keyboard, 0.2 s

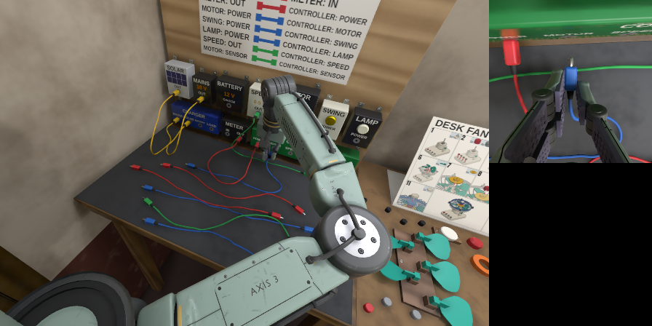R 123 464 555, 9 98 20, 91 0 -42, 12. Base. Camera 523, 5 68 73, 100 -8 0

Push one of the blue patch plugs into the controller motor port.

> d2 f2 w5 q2 x12
